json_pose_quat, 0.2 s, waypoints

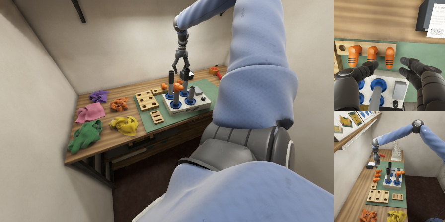R 691 -837 194, -1 1 -100, -38 -92 0, 54, tips 0 -39 176, 15 37 178, -15 37 178. Base. Head -46 44. Camera 112 -68 629, 50 -51 -70, -72 -69 0
{"arm": {"position": [0.691, -0.837, 0.194], "rotation": [0.002, -0.981, 0.196, 0.004], "gripper": 0.054, "thumb": [0.000, -0.039, 0.176], "index": [0.015, 0.037, 0.178], "middle": [-0.015, 0.037, 0.178]}, "base": [0.000, 0.000, 0.000], "head": [-0.802, 0.766]}

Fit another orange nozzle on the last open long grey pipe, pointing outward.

{"arm": {"position": [0.693, -0.840, 0.145], "rotation": [0.004, -0.981, 0.192, -0.001]}}
